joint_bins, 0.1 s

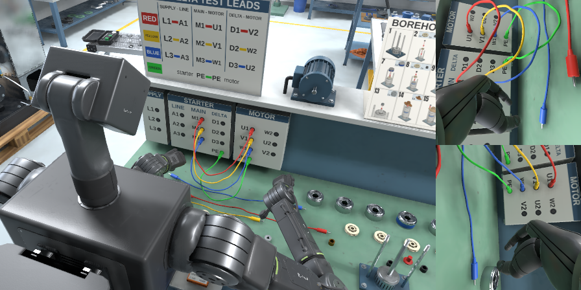R joints 18 45 -32 108 4 -50 5, 575 -284 81, 49 -45 -75, 81 56 19, 11, tips 12 23 104, 13 56 105, 5 37 62, -9 34 55, -18 33 50. L joints 13 12 -25 108 -9 -58 -19, 569 126 81, 53 39 -75, -74 65 -19, 12, tips 13 -22 104, 13 -57 105, 6 -36 63, -8 -34 56, -18 -33 50. Torso joints 802. Base. Camera -260 -311 889, 75 25 -61, 33 -94 2

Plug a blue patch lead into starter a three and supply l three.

125 121 131 124 115 121 137 37 128 128 128 128 128 128 128 128 128 128 128 128 128 128 128 127 125 125 124 113 124 144 37 128 128 128 128 128 128 128 128 128 128 128 128 128 128 128 128 128 128 128
